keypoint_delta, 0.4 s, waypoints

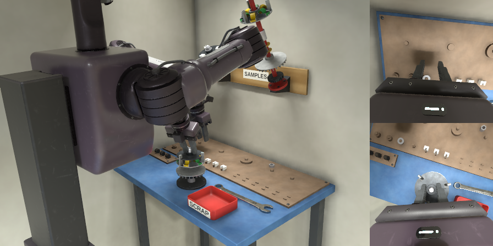R -8 491 1193, 21 91 36, 87 0 -49, 25. L 48 549 1466, 16 98 13, 62 0 -79, 34. Base. Camera 1472, -2 31 95, 100 5 0

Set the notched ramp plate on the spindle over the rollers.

R500500500491500506510499495 L500500500 B500500500
